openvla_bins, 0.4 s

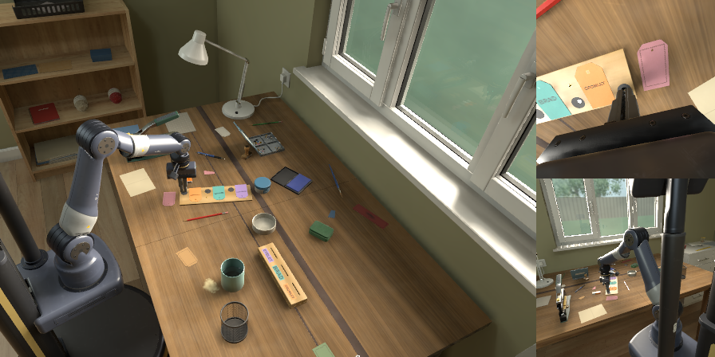R -342 40 1667, -6 76 65, -99 6 -15, 4. Base. Camera 1929, 5 -75 -66

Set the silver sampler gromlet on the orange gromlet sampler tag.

157 114 129 128 127 127 14 128 128 128
